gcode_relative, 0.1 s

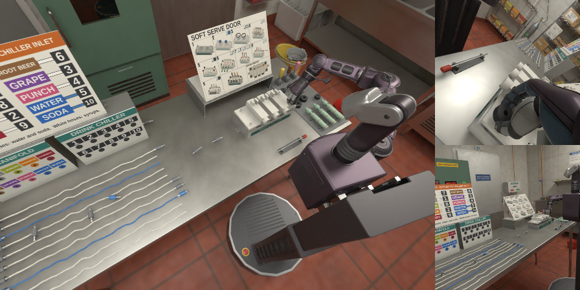R 474 -171 932, 0 0 -100, -33 94 0, 24, tips 13 21 104, 20 57 105, 5 57 105, -9 35 47, -18 35 43. Base. Camera -108 435 1703, 48 -18 -86, -29 -96 4

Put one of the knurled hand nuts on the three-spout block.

G91 G1 X0.0 Y0.3 Z-1.2 A0.0 B0.0 C0.0 S9.0
